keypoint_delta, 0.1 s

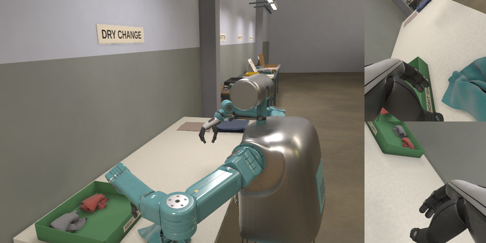R 126 536 1528, -5 100 -1, -100 -5 -8, 32, tips 16 23 124, 21 70 125, 4 71 126. L -198 589 946, 1 100 4, -8 4 -100, 54, tips 15 -12 124, 21 -81 126, 4 -81 125. Base. Camera 1539, -1 26 96, 100 5 0

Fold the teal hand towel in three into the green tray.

R500500500504500500495500500t500500500i500501500m500500500 L502524537491499494511501500t500500500i500500500m500500500
